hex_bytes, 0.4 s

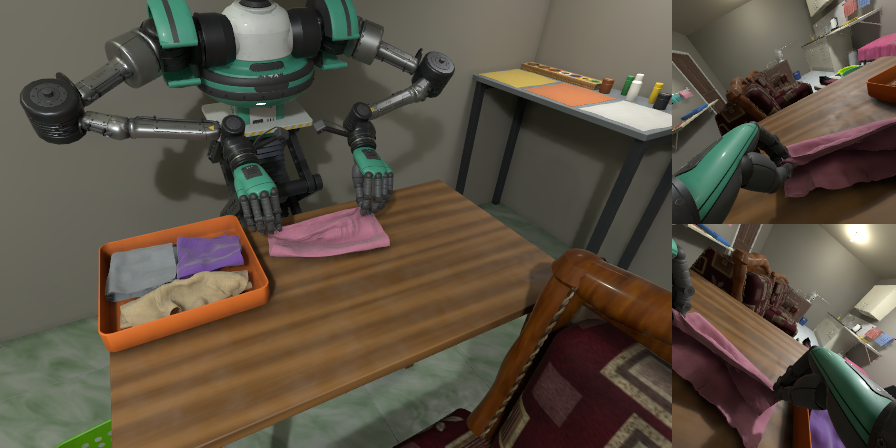R -125 483 699, 21 94 -26, 39 -32 -86, 0, tips 14 42 126, 22 50 125, 4 50 126, -13 47 122, -27 49 110. L 63 484 771, -9 93 -37, -40 30 86, 0, tips 16 -44 122, 21 -57 125, 4 -57 124, -13 -53 122, -28 -55 109. Base. Camera 541, 0 56 83, 100 -1 0

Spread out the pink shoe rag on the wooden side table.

8359356529269777C2FFF80080080080080080080080080080080080080080080085674263D6FE7BE750FFF800800800800800800800800800800800800800800800800800800
